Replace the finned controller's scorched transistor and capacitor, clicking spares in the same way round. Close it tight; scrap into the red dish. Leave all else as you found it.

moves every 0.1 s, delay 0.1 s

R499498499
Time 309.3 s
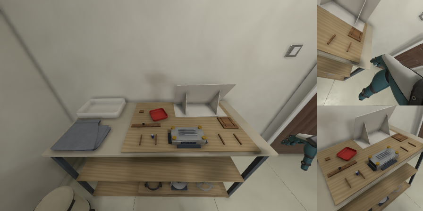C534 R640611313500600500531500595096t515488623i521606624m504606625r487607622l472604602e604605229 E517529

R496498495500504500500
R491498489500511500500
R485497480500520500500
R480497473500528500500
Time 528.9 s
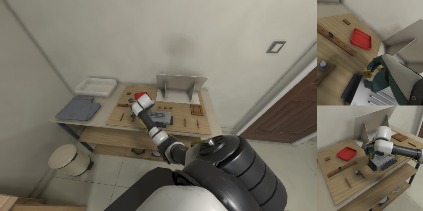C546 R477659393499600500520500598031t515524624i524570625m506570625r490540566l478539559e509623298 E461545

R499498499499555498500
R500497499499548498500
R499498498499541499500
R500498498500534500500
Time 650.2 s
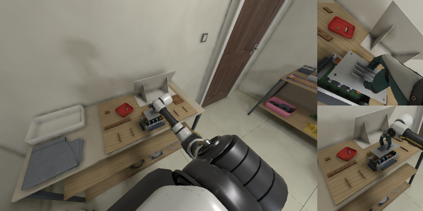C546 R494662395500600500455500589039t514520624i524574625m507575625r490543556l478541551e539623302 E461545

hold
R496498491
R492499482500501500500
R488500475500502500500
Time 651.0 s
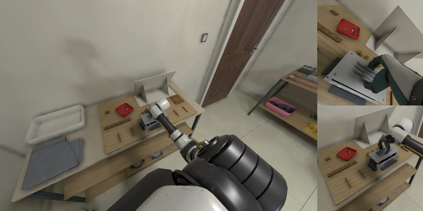C546 R489664385500600500457500590039t514520624i524574625m507574625r490543556l478541551e538627295 E461545

hold
R499498499500500500500
hold
hold
hold
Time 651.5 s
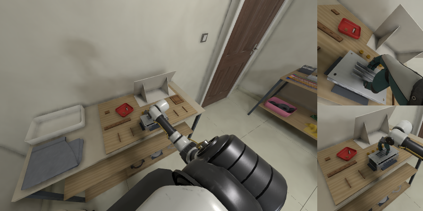C546 R488665384500600500457500590039t514520624i524574625m507574625r490543556l478541551e537628293 E461545

hold
R500500499
R500502499
R500503499
R500502499
R500501499
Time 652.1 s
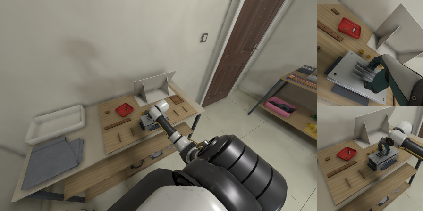C546 R489666384500600500457500590039t514520624i524574625m507574625r490543556l478541551e537628293 E461545

hold
hold
hold
R500501498t505531490m499485495
R500504498
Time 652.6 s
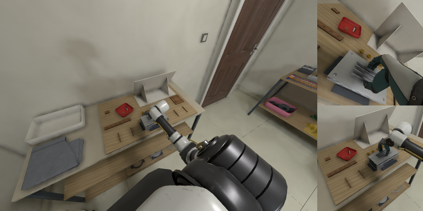C546 R489667384500600500457500590039t514520624i524574625m507574625r490543556l478541551e537628293 E461545

R500506499
R499505499
hold
hold
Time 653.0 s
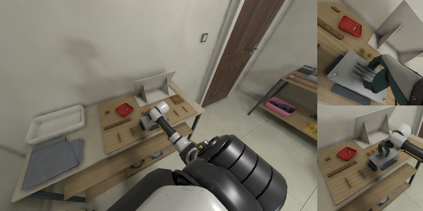C546 R489670384500600500457500590039t515520624i524574625m507574625r490543556l478541551e536628292 E461545

R500499498
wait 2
R500500499t502516497i499492499m499492498
Rt500499500i500499500m500499500
Rt500498500i500502500m500502500
Rt500496500i500504500m500504500
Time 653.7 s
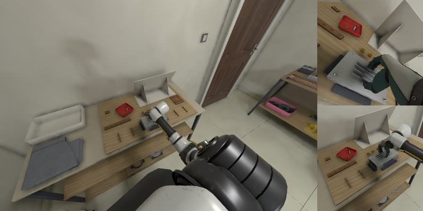C546 R489670385500600500457500590042t515519624i525575625m507576625r490543556l478541551e536628292 E461545

Rt500491500i500508500m500508500r500499502l500499501
Ri499509500m500509500r500499504l501497503
Ri499508500m500508500l501498505
R499499499t501500500r500499506
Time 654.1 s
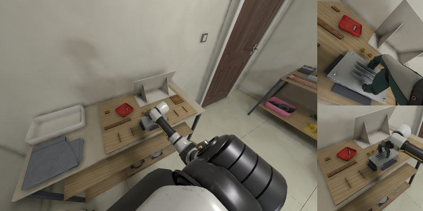C546 R489670384500600500457500590058t515510624i524584625m507583625r490541559l479539553e536628292 E461545

R499494499m500503500r500499505l500500502
R499485499t500502500i500497500m500498500r500499505l500500504
R499482499t500513499i500494500m500494500r500500502l500500503
R499488499t501526495i499487499m500487498r500500498l500501500
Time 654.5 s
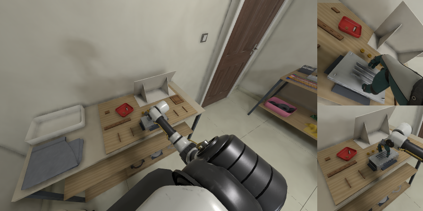C546 R489667384500600500457500590058t515512624i524584625m506585625r490540565l478539558e537628292 E461545

R500495499t500504500i500497500m500497500r500500501l500500501
Rt500489501i500502500m500502501
Rr500500502
hold
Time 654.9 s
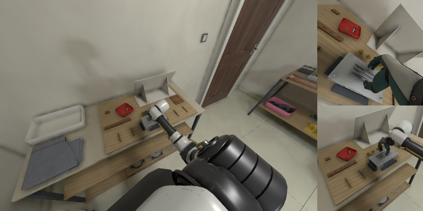C546 R489665384500600500457500590050t515515624i523580625m506581625r490540566l478539559e537628293 E461545

hold
R499499500
hold
hold
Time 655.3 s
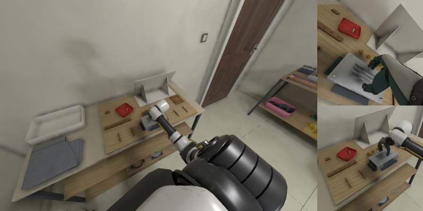C546 R489665384500600500457500590053t515513624i523581625m506581625r490540566l478539559e537628293 E461545

hold
R503492505500497500500t500506500i500495500m500495500
R507486511500494500500
R513487521500490500500t500506500i500495500m500495500
R516495526500487500500t499500500i501500500m500499500
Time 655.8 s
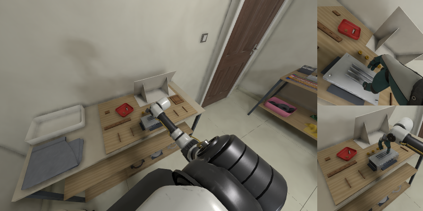C546 R490662388500600500452500588044t515518624i523577625m506577625r490540566l478539559e539627296 E461545

R515498525500488501500t500510499i500495500m500495499r500500499l501501499
R510498519501491501500t500502500i500497500m500498500r500500499l501500500
R505498509501495500500t501512498i499493499m500493498r500500499l501500499
Rt500497500i500501500m500500501r500500501l500500501
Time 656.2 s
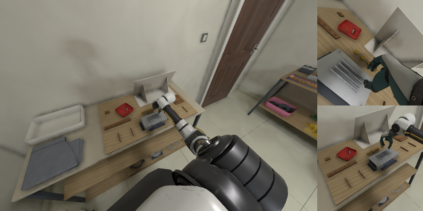C546 R496662397500600500439500579033t515524624i523572625m506572625r490540565l479539559e544620305 E461545

Rt500496501m500501501
Ri501503501m500503501
hold
B499499501
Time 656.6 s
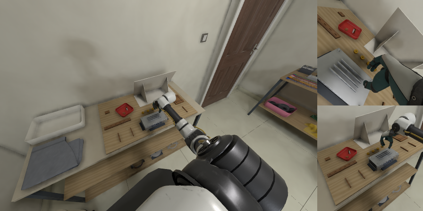C546 R496662397500600500439500579038t515521625i524574626m506573626r490540566l479539560e544620306 E461545

B497496505
B495492510
B492487516
B489483522
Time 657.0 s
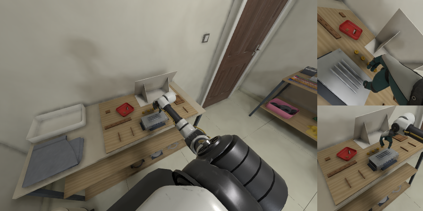C546 R497662397500600500439500579038t515520625i524574626m506573625r490540566l479539560e544620305 E461545

B487479527
B485475531
R499498499 B482471535
B480468539
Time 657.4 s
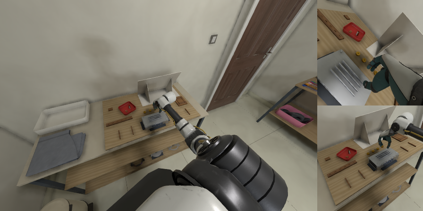C546 R496662397500600500439500579038t515520625i524574626m506573625r490540566l479539560e544620305 E461545

B479466543
R500498499 B479464545
B478463546
B477461547
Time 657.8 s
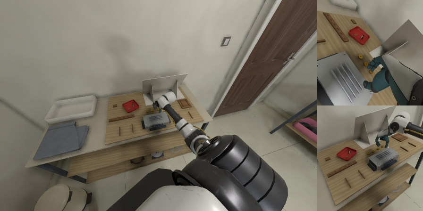C546 R496662397500600500439500579038t515520625i524574626m506573625r490540566l479539560e544620306 E461545

B477461548
B477462548
B477462547
B478463546
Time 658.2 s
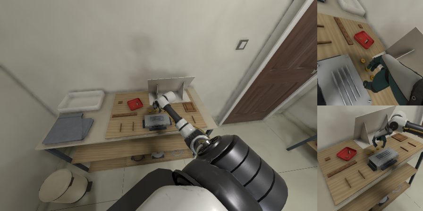C546 R496662397500600500439500579038t515520625i524574626m506573625r490540566l479539560e542620305 E461545

B479465543
B480467541
B481470538
B483473534
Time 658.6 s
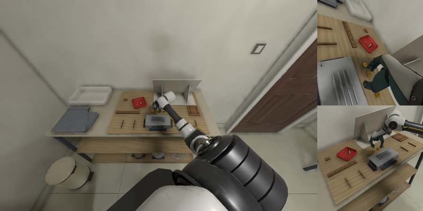C546 R496662397500600500439500579038t515520625i524574626m506573625r490540566l479539560e542620305 E461545

B486477529
B488480525
B490485519
B493489514
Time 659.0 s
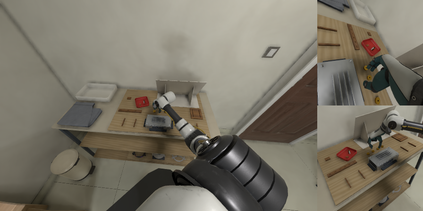C546 R495662397500600500439500579038t515520625i524574626m506573625r490540566l479539560e542620305 E461545

B496494508
hold
hold
R503499507500496500500
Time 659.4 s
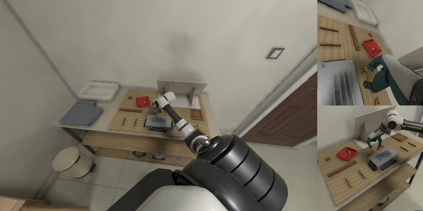C546 R495662397500600500439500579038t515520625i524574626m506573625r490540566l479539560e543620305 E461545

R509500517500492500500
R515503527500487500500
R517508530500485500500
R513518523500488500500
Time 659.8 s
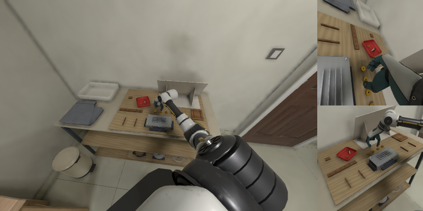C546 R501664406500600499427500569038t515520625i524574626m506573625r490540567l479539560e542614314 E461545

R507526512501493500500
R501527502
R500519499
R500509498
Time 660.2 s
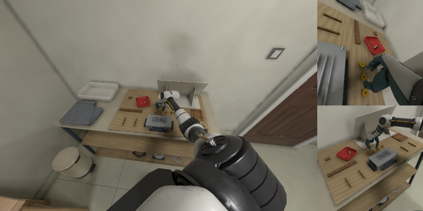C546 R502674409500600500423500564038t515520625i524574626m506573625r490540567l479539560e537611318 E461545

R500503498
hold
hold
hold
hold
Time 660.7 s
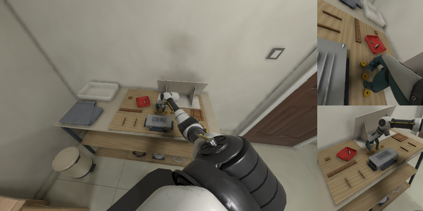C546 R502676410500600500423500564038t515520625i524574626m506573625r490540567l479539560e535611318 E461545

hold
hold
hold
R501497498
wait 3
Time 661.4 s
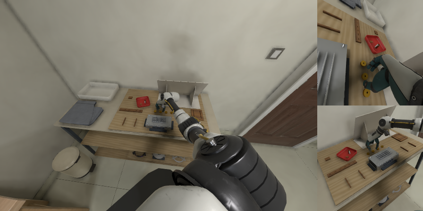C546 R503676409500600500423500564038t515520625i524574626m506573625r490540567l479539560e536611318 E461545

R500506498
R501513499
R500516499
R500512500
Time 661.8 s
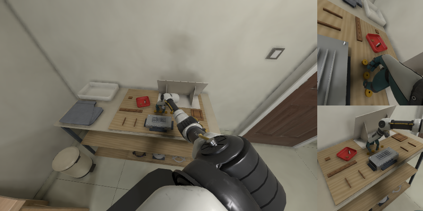C546 R503679409500600500423500564038t515520625i524574626m506573625r490540567l479539560e534611319 E461545

R500506499
R500501498
hold
hold
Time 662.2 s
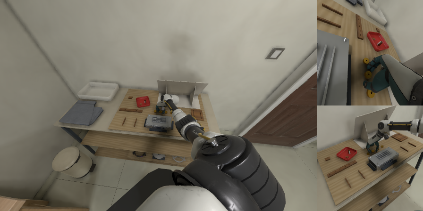C546 R503682410500600500423500564038t515520625i524574626m506573625r490540567l479539560e532609320 E461545

R500498498
Rt500512500i500487500m500488500
hold
Rt500509499i499495499m500496499r500500499
Rt502521493i498490496m499491496r500500497l500500498
